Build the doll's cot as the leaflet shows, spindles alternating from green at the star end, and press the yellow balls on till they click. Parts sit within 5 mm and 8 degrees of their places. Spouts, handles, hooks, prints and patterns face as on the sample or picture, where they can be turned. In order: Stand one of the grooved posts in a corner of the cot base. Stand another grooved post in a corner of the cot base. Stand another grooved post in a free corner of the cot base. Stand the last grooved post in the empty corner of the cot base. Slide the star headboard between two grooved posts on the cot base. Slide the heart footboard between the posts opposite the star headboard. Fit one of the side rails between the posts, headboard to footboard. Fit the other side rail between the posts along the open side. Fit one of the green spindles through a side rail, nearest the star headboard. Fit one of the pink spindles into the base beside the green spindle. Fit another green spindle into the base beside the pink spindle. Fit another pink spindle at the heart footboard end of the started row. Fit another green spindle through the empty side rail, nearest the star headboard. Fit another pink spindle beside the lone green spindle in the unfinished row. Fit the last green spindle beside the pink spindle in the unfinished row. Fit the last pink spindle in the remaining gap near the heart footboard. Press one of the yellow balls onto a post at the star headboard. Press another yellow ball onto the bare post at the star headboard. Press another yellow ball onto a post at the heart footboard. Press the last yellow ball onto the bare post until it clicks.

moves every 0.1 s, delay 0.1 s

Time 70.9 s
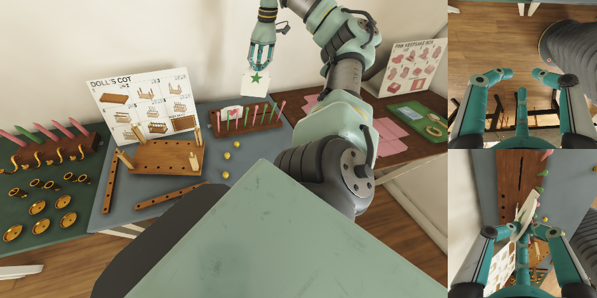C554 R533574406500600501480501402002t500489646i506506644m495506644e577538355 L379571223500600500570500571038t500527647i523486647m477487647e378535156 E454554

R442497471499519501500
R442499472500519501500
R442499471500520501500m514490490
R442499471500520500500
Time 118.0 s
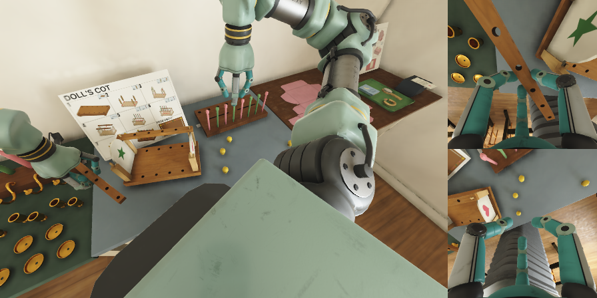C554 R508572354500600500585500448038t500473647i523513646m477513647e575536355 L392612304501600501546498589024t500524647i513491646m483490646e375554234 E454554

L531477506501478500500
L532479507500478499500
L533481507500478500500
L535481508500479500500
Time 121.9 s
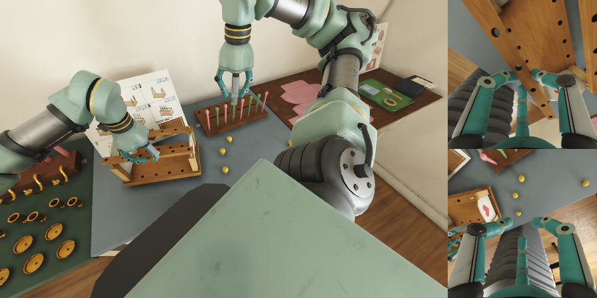C555 R508572354500600500585500448038t500473647i523513646m477513647e575535355 L437606320502600502483498599024t500525647i513491646m483490646e395557262 E454554

L501505498
L501505498
L500505499
L500505499
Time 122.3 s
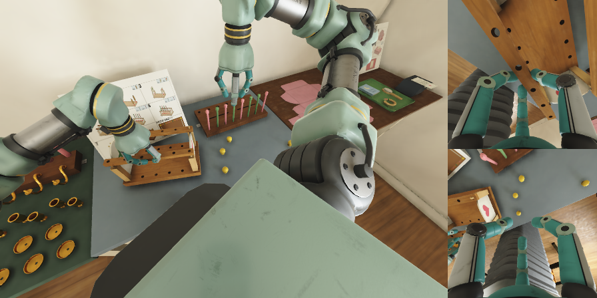C555 R508572354500600500585500448038t500473647i523513646m477513647e575535355 L437609320502600502483498598024t500525647i513491646m483490646e395559262 E454554

L500505499
L500505498
L500505498
L500505498
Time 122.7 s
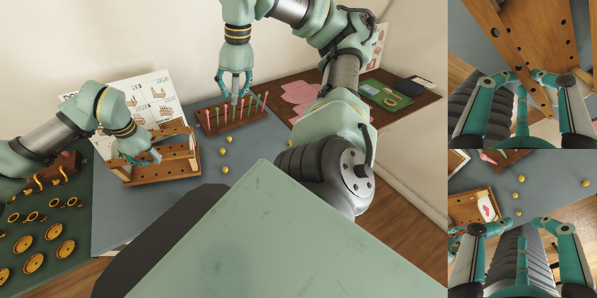C555 R508572354500600500585500448038t500473647i523513646m477513647e575535355 L437611320502600502483498599024t500525647i513491646m483490646e395561262 E454554

L500505499
L500505499e502509500
L500505499
L500504498
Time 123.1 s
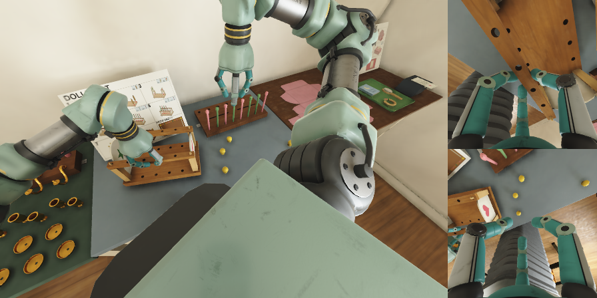C555 R508572354500600500585500448038t500473647i523513646m477513647e575535355 L437613320502600502483498599024t500525647i513491646m483490646e395563262 E454554

L500498498
hold
hold
hold
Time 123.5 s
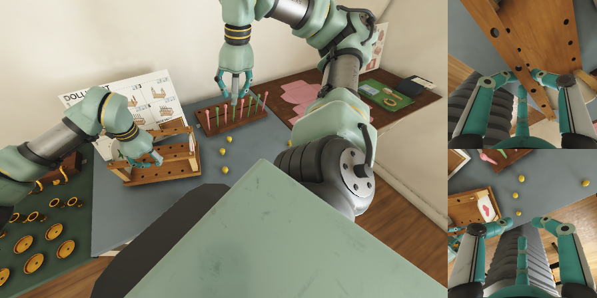C555 R508572354500600500585500448038t500473647i523513646m477513647e574535355 L437614320502600502483498598024t500525647i513491646m483490646e395564262 E454554

hold
hold
R497503505 L501499498
R493509514500499500500t500504500i497498500m503498500 L501499497t500495498i500503499m500502499
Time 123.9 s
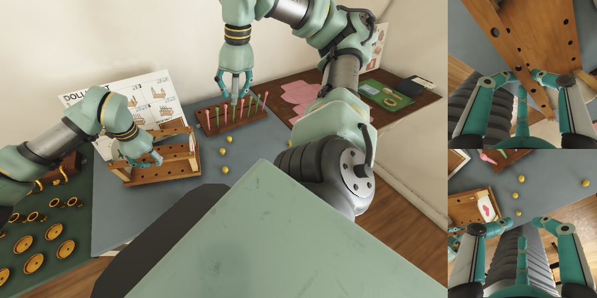C555 R508572354500600500585500448038t500473647i523513646m477513647e575535355 L437614320502600502483498598025t500525647i513491646m483490646e395563261 E454554

R488517527500498500500t500505500i496498500m504498500 Lt500498500i500501500m500501500
R485523536500497500500t500505500i496498500m504498500 Lt500501500i501500500m499500500
R482528542501496500500t500502499m502499499 Lt500502500i502499500m498499500
R481530545501496500500t500504499i495497498m506497498 Lt500503499i503498500m497498500
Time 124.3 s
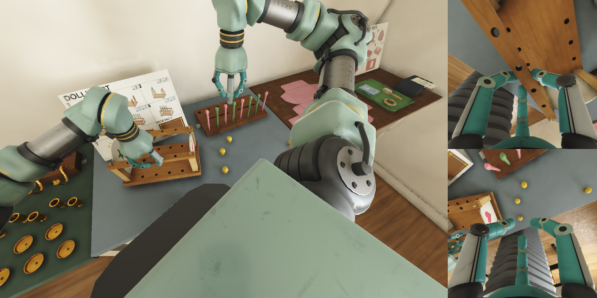C555 R505577362500600499586500450030t500477647i520511646m480512647e572537357 L437614319502600502483498598026t500526647i513491646m483490646e395564261 E454554

R481532545501495500500t500501499i498499499m502499499 Lt500504499i504498500m496498500
R482533544501496500500t500504499i496498498m504498498 Lt500507499i512494500m492495500
R483535540501496501500m503498499 Lt500503500
R484535536501496501500 L500497499i509496500
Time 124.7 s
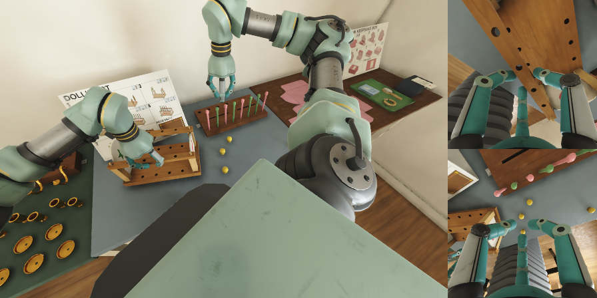C555 R498589379501600499589499454023t500480645i517510645m483510645e565540360 L437614319502600502483498598036t500531646i518488646m478488646e395564261 E454554

R488532527t500498501i502501502m498501502 L500490499
R492526518501498500500i503502502 L500481497
R496520509501499500500m497502502 L496475491
R498516503 L491474482t500496500i497502500m503502500
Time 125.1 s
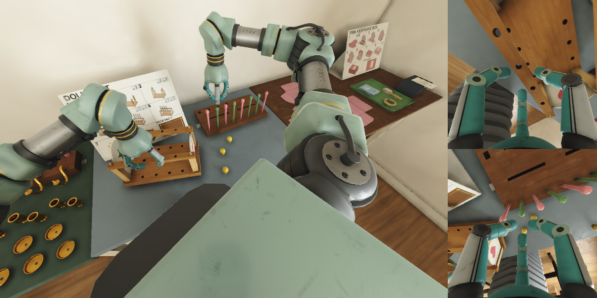C555 R493602390500600499591500458023t500480646i517510646m484509646e558544362 L437611319502600502483498598047t500532647i527484646m473485646e395562261 E454554

R499510499 L483475469t500497499i497502499
L476476458t500496499i495503499m505503499
L472478451t500499500i499501500m501500500
L471479449t500496499i496502499m503502499
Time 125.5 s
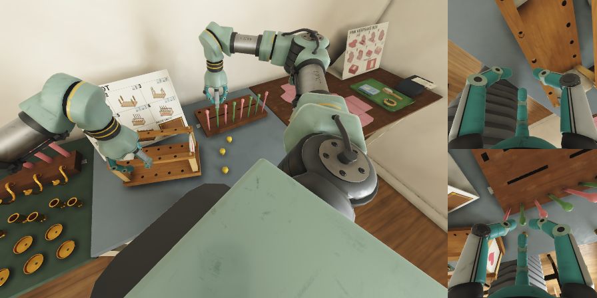C555 R493607391500600500591500458025t500480646i518510646m482510647e557547362 L432602310502600502483498598040t500528646i524486646m476486646e388556254 E454554

L471480448499500500500t500499501i500500501m500500501e472491455
L471481448t500499500i498501500m502501500e475491454
L470482448t500502501i502499501m499499501e477491451
L470482449t500501500e480489449
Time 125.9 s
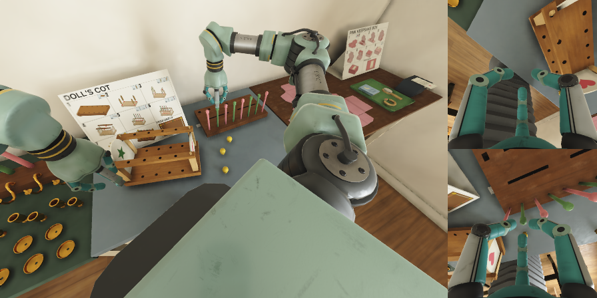C555 R493606392500600500591500458025t500480646i518511646m482510647e558546363 L421595292502600502483498598036t500526646i522487646m478487646e377552238 E454554

L470482448499500500500e482490446
L470483448
L470482448499500501500
L470482448
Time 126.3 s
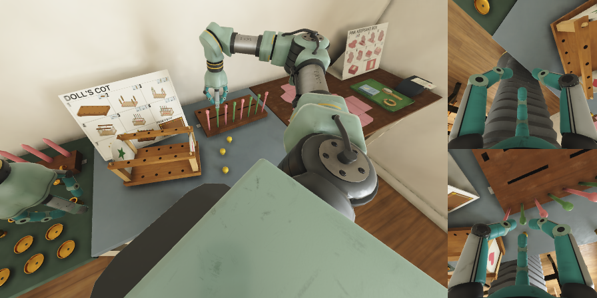C554 R493607392500600500591500458025t500480646i518511646m482510647e558547363 L410590274502600502483498598038t500527646i524486646m477487647e370549218 E454554

L471482448
L471482448
L471482448499500500500
L470482448
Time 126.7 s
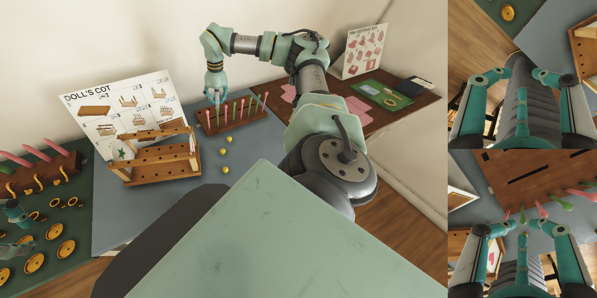C554 R493607392500600500591500458025t500480646i518511646m482510647e558547363 L399583256501600501483499598039t500527646i524486646m477486647e368544195 E454554

L470482448
L471483449
L472483451
L474485455499500501500
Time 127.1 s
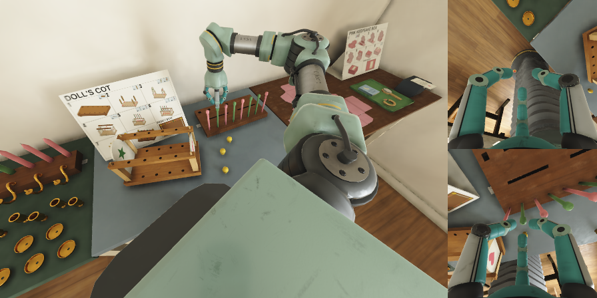C554 R493607392500600500591500458025t500480646i518511646m482510647e558547363 L388577238501600501483499598039t500527646i524486647m477486647e372540172 E454554

L480487464
L486491475
L493494487
hold
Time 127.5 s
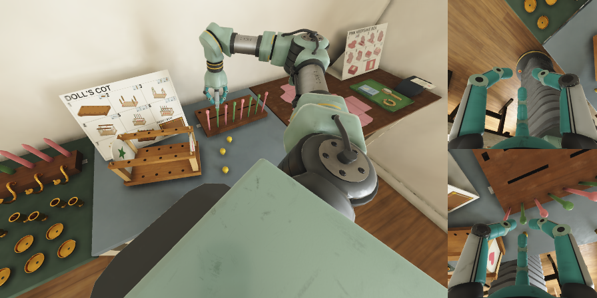C554 R493607392500600500591500458025t500480646i518511646m482510647e557547364 L380573224500600501483499599039t500527646i524486647m477486647e377539159 E454554

hold
L501499499
hold
hold
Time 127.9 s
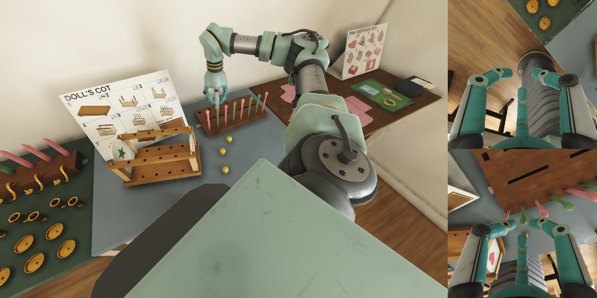C554 R493607392500600500591500458025t500480646i518511646m482510647e557547363 L379572223500600500483500599039t500527646i524486647m477486647e377539157 E454554

hold
R501498499 L501499500
hold
hold
hold
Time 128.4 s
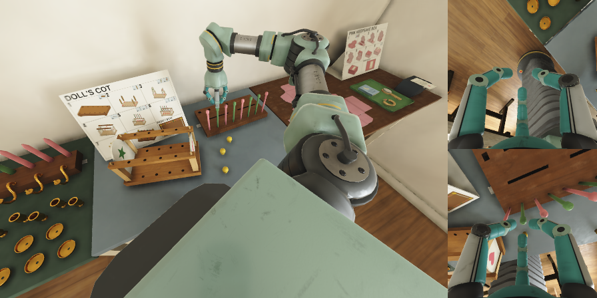C554 R493607392500600500591500458025t500480646i518511646m482510647e558547363 L379572223500600500483500599039t500527646i524486647m477486647e377539157 E454554

R501504498
R501510499
R502514499
R501513500
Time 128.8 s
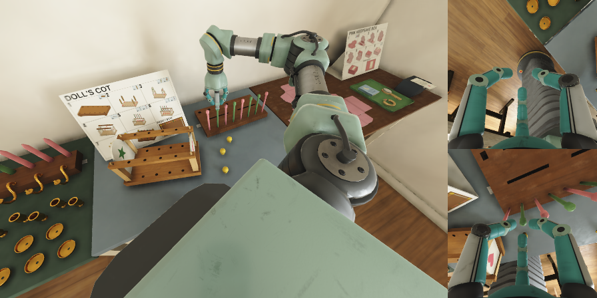C554 R493609392500600500591500458025t500480646i518511646m482510647e558547363 L379572223500600500483500599039t500527646i524486647m477486647e377539158 E454554

R501511499
R501508499
R501504499 L501499499
hold
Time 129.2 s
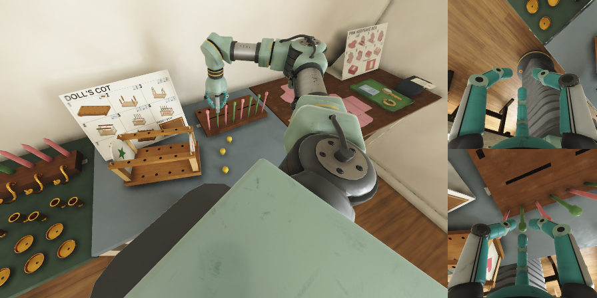C554 R493613392500600500591500458025t500480646i518511646m482510647e558550363 L379572223500600500483500599039t500527646i524486647m477486647e377539157 E454554

hold
Rt500503500i497498500m504498500
hold
Rt500504500i496498500m504497500
Rt500504501i496498501m504497500
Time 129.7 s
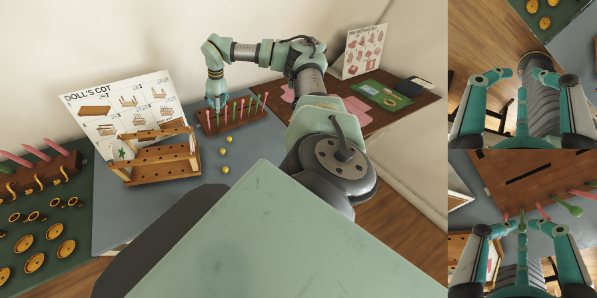C554 R493613392500600500591500458021t500482646i516509646m485509647e558550363 L379572223500600500483500599039t500527646i524486647m477486647e377539157 E454554

Rt500504501m503498500
Rt500502499i497498498m504498498
R501497499t500511495i486492492m514492492
R501490499t500501500i498499500m501500500
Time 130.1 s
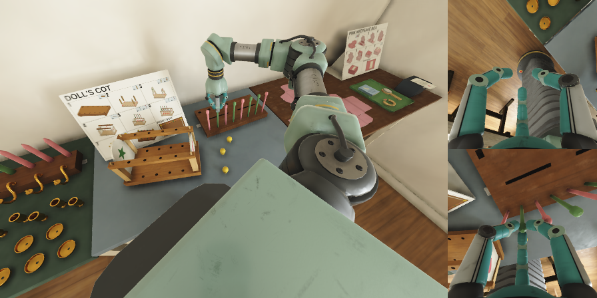C554 R493613392500600500591500458013t500486647i513508647m488507647e558550363 L379572223500600500483500599039t500527646i524486647m477486647e377539157 E454554

R501481499t500505498i494496497m506497497
R500469499t500513493i483490490m516491490 L501499499
R499460499t500520488i475486482m524486482
R495450500t500516491i479488486m520488486
